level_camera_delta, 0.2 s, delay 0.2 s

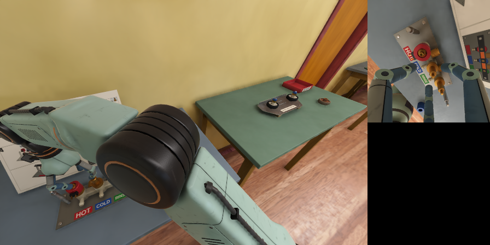R -362 449 221, 0 100 0, 48 0 88, 57, tips 0 -36 146, 31 18 146, -31 19 146. Base. Camera 1516, 0 67 75, 100 0 0

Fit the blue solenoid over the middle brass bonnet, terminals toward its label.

R557497522500466499501t500500500i500500500m500500500
